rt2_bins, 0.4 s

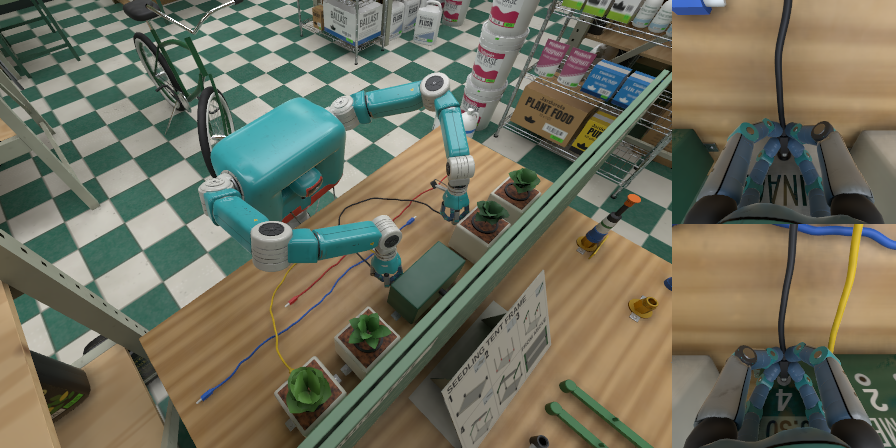R 535 -57 876, 15 -2 -99, 75 65 10, 11, tips 0 -10 122, 10 0 121, 0 15 122, -14 0 122. L 557 277 877, 18 -2 -98, -64 75 -14, 12, tips 0 11 122, 11 0 122, 0 -14 123, -14 0 123. Base. Camera 770 -479 1791, -43 41 -80, 72 69 -3

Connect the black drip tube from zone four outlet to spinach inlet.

0 132 128 128 128 128 128 255 128 128 128 128 128 128 128 128 128 128 128 128 132 128 128 128 128 128 255 128 123 124 122 128 121 128 134 121 134 128 121 128 128 128
